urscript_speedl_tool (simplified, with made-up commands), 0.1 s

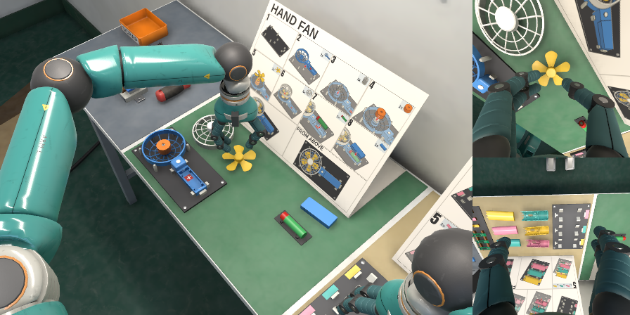R 174 600 155, 0 100 0, -65 0 76, 126, tips 0 -75 146, 12 74 147, -12 74 147. L -32 754 632, -1 100 0, 100 1 -4, 33, tips 0 25 145, 12 -24 147, -12 -24 146. Base. Camera 814, -4 79 62, 100 5 0

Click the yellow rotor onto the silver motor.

right: speedl(in_tool([0.000, 0.000, 0.000, 0.00, 0.00, 0.00]), a=5)
right: rq_move(0)
right: set_thumb([0.000, 0.000, 0.000])
right: set_index([0.000, 0.000, 0.000])
right: set_middle([0.000, 0.000, 0.000])
left: speedl(in_tool([0.000, 0.001, 0.026, 0.00, 0.00, 0.00]), a=5)
left: rq_move(189)
left: set_thumb([0.000, 0.000, 0.000])
left: set_index([0.000, 0.000, 0.000])
left: set_middle([0.000, 0.000, 0.000])
set_base([0.000, 0.000, 0.00])
